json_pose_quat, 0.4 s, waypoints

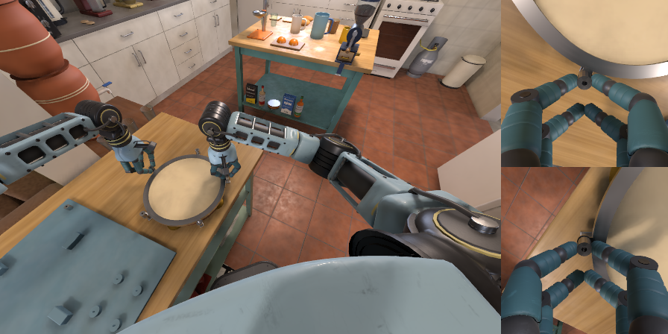R 461 -39 64, 0 0 -100, 6 100 0, 11, tips 18 -14 131, 19 14 131, -19 6 129, -19 -7 129. L 563 230 64, 0 0 -100, -94 34 0, 11, tips 19 14 130, 19 -14 131, -19 -6 128, -19 7 128. Base. Head -18 54. Camera 124 -21 549, 55 -18 -82, -30 -95 0
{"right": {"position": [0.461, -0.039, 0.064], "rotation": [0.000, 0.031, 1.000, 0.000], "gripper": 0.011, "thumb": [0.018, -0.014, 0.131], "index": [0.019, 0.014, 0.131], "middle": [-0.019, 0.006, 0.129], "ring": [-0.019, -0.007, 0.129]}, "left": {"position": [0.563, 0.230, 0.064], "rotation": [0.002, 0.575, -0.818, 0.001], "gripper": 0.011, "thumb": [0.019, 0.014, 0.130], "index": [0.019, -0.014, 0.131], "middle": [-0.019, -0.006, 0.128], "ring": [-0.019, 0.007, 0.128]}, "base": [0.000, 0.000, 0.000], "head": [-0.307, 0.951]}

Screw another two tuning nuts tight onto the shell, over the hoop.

{"right": {"position": [0.459, -0.030, 0.069], "rotation": [-0.001, -0.222, 0.975, -0.001], "gripper": 0.027, "thumb": [0.018, -0.023, 0.131], "index": [0.019, 0.021, 0.131], "middle": [-0.019, 0.019, 0.131], "ring": [-0.019, -0.019, 0.131]}, "left": {"position": [0.553, 0.231, 0.068], "rotation": [-0.001, 0.766, -0.643, -0.001], "gripper": 0.026, "thumb": [0.019, 0.020, 0.131], "index": [0.019, -0.022, 0.130], "middle": [-0.019, -0.018, 0.130], "ring": [-0.019, 0.018, 0.130]}}
